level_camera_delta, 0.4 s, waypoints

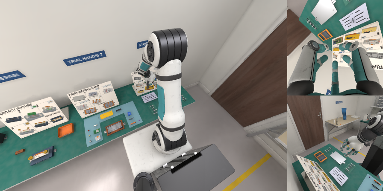R 87 677 639, 38 86 34, -47 -13 87, 46, tips 0 -31 146, 29 -10 147, 18 25 146, -18 25 147, -29 -10 147. Base. Camera 1024, 0 82 57, 100 0 0

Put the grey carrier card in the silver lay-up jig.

R492600502502502504501t500500500i500500500m500500500r500500500l500500500
